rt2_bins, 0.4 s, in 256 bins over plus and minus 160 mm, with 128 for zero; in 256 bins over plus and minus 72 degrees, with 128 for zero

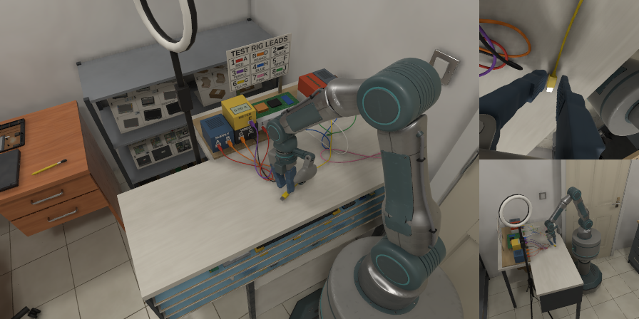R 414 75 41, -19 -4 -98, -92 -35 19, 22. Base. Camera -95 472 873, 63 -27 -73, -45 -89 -6

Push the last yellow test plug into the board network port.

0 127 126 111 125 133 129 195 128 128 128
